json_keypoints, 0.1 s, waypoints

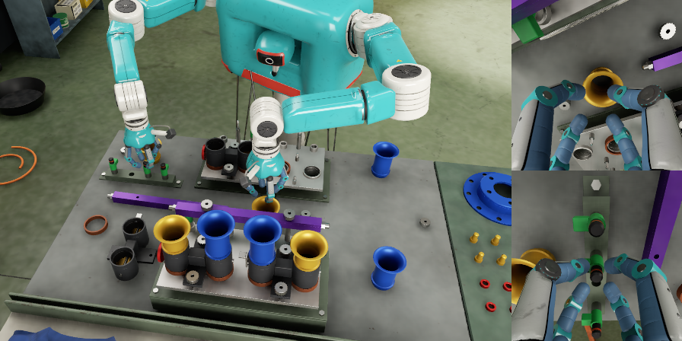R 549 -116 79, 1 0 -100, 96 -29 1, 25, tips 0 -19 123, 20 0 123, 0 19 124, -20 0 123. L 497 252 147, -1 0 -100, 78 -63 -1, 34, tips 0 24 123, 25 0 123, 0 -24 123, -24 0 123. Base. Camera 1107 670 916, -58 -43 -69, -59 80 0
{"right": {"points": [548.4, -116.6, 198.6, 527.7, -109.8, 78.5, 570.8, -122.9, 78.8], "thumb": [0.0, -19.1, 123.2], "index": [19.6, 0.0, 122.8], "middle": [0.0, 19.3, 123.6], "ring": [-19.7, 0.0, 123.1]}, "left": {"points": [498.6, 252.5, 267.0, 518.5, 235.4, 146.9, 476.4, 269.5, 147.2], "thumb": [0.0, 24.0, 123.2], "index": [24.6, 0.0, 123.2], "middle": [0.0, -23.5, 122.9], "ring": [-23.6, 0.0, 123.0]}, "base": [0.0, 0.0, 0.000]}

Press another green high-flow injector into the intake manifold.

{"right": {"points": [547.7, -116.8, 194.0, 531.9, -110.5, 73.8, 566.7, -121.0, 74.2], "thumb": [0.0, -14.8, 123.2], "index": [16.0, 0.0, 122.8], "middle": [0.0, 14.0, 123.5], "ring": [-15.3, 0.0, 123.0]}, "left": {"points": [498.5, 252.4, 266.6, 518.5, 235.2, 146.5, 476.2, 269.5, 146.8], "thumb": [0.0, 23.9, 122.9], "index": [25.0, 0.0, 123.5], "middle": [0.0, -23.4, 122.1], "ring": [-23.6, 0.0, 122.7]}, "base": [-0.8, 0.0, 0.000]}
